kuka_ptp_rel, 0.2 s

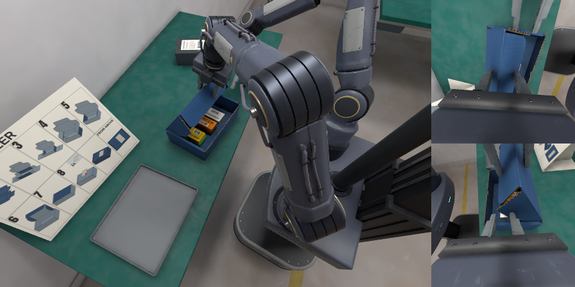R joints 12 28 5 98 31 63 -115, 464 -123 141, -2 77 -64, 100 3 0, 30. L joints -38 36 -1 82 -25 66 -42, 489 -20 190, 21 1 -98, -98 -4 -21, 47. Torso joints 444. Base. Camera 201 404 711, 26 -43 -87, -86 -51 -1

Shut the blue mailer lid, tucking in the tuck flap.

R: PTP_REL {A1 1.79, A2 -0.79, A3 -0.44, A4 0.02, A5 -0.45, A6 1.69, A7 -1.34}
R: GRIP(29.6)
L: PTP_REL {A1 -2.10, A2 -1.75, A3 -1.15, A4 7.32, A5 -3.10, A6 -6.88, A7 4.57}
L: GRIP(46.1)
